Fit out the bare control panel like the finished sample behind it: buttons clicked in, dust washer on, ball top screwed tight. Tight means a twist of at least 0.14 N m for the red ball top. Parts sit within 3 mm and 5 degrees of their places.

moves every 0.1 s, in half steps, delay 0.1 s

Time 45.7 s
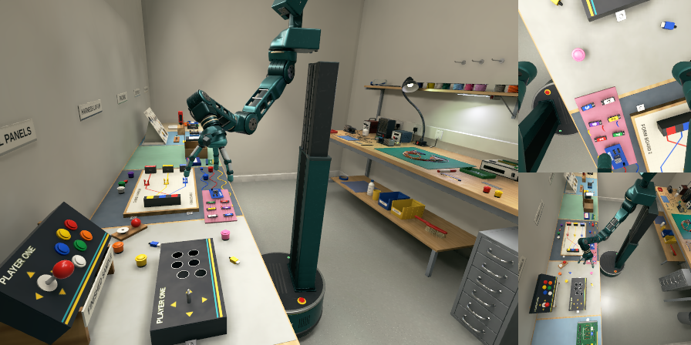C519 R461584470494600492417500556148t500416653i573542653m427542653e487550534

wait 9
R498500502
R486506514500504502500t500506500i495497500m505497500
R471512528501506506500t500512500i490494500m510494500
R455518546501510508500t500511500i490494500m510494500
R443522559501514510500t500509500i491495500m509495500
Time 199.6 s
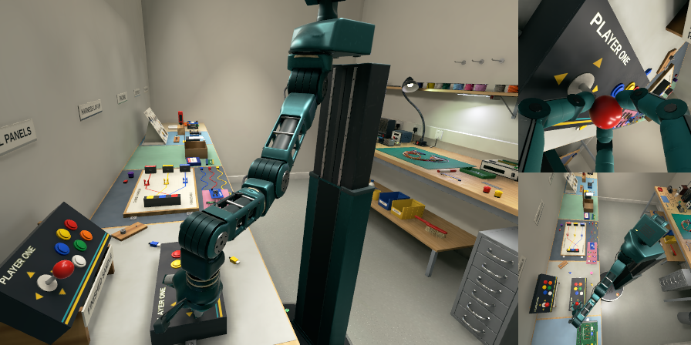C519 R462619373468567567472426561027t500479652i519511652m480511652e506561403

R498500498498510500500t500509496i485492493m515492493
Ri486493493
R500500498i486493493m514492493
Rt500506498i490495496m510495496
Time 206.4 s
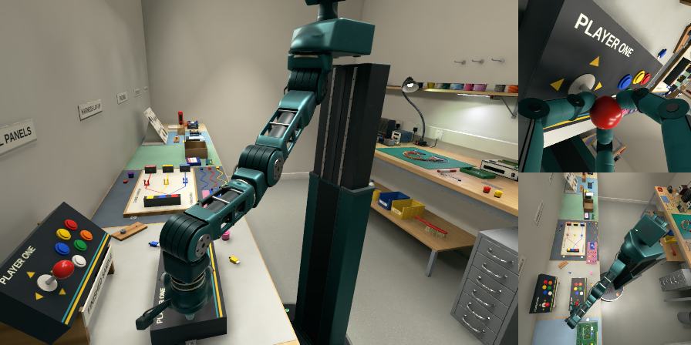C519 R462619373479568571481426565028t500479651i519511651m480512652e502554400

R502500500500496500500t500501499i498499499m503498499
R502500500500494500500t500499500i501500500m500500499
R502500500500490500500t500499500m499500500
R502500500500482500500t500498500i501501500m499501500
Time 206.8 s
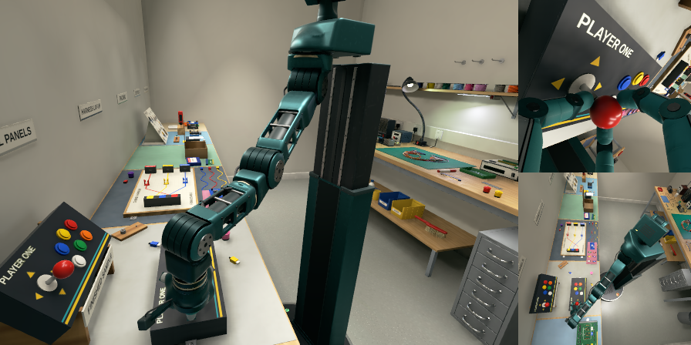C519 R462619373477568570479426564031t500477651i521512652m478513652e503555401

R504500502500462500500t500498500i502501500m498501500
R505500505500442500500t500494500i505503500m495503500
R507500507500422502500t500493501i506503500m494504500
R507500509502406502500t500493501m496503500
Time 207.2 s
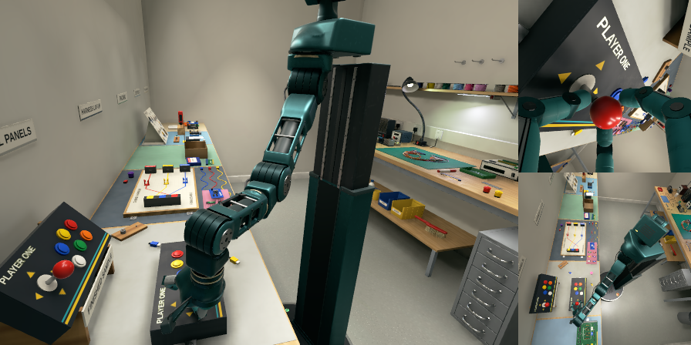C519 R462619373455568557459427554039t500473651i524514652m475515652e509566407

R505500511502396500500
R504500514502390500500
R501500512500386500500
R497500510500388502500
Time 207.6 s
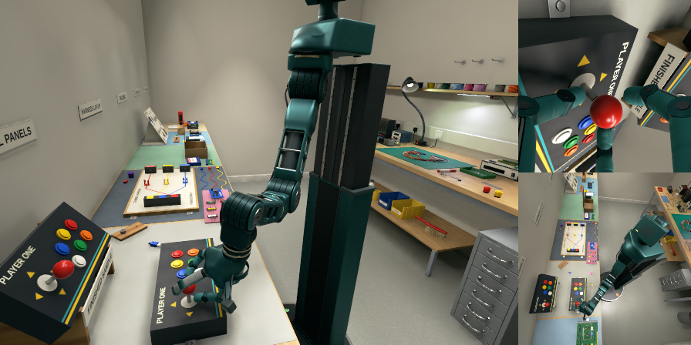C519 R463619374427568508433427508048t500468652i527516652m472516652e519584426

R495500511500390502500
R495500509502392502500
R493500505502392502500
R492500503500394500500
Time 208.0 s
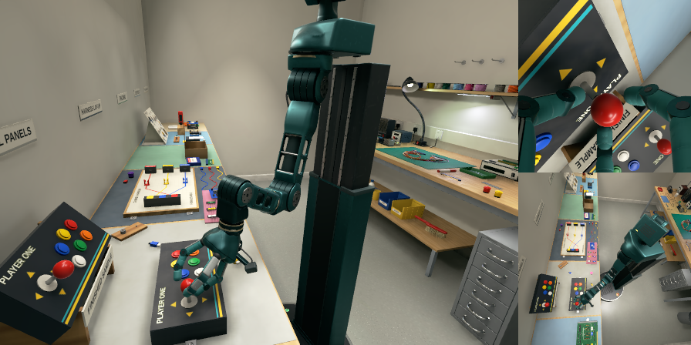C519 R462619375445568451449426456048t500468652i528516652m472516652e522591443

R490500503500394500500
R490500501500390502500
R490500499500388502500
R490500497502386500500
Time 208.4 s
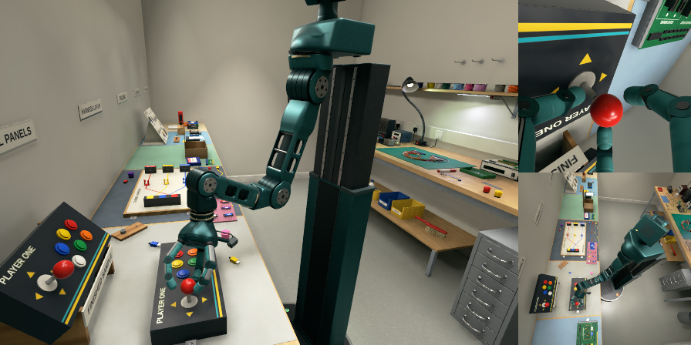C519 R462619374497567426497426433048t500468652i528516652m472516652e514589445

R491500495502384500500
R491500493500386502500
R493500495500392502500
R498500496500408502500
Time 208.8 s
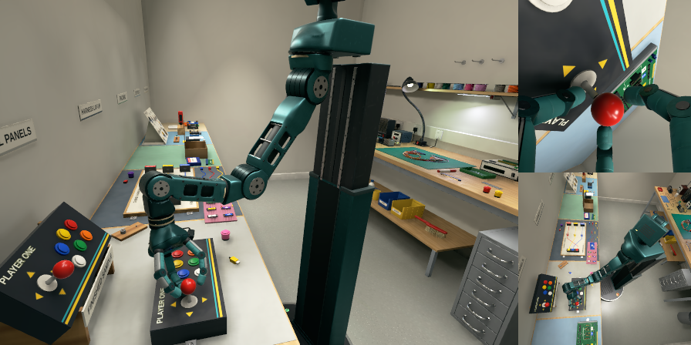C519 R461619374554567450549426454048t500468652i528516652m472516652e494577434

R500500496500430500500
R502500498502462500500
R502500502502488502500
R502502502
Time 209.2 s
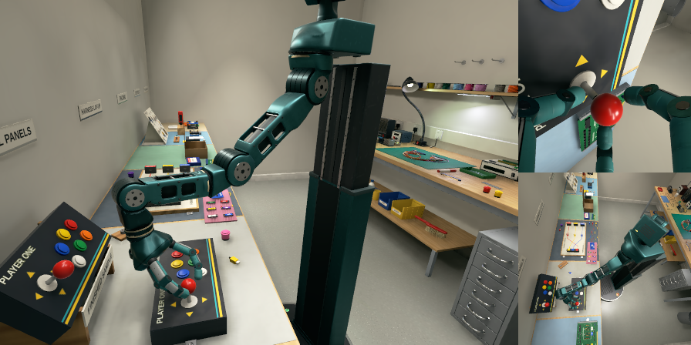C519 R461619374571567477564426478048t500468652i528516652m472516652e484563424

hold
Rt500502500i499499500m502499500
R500500500500502500500t500508500i494496500m506496500
R500500500500504500500t500503500i499499500m502499500
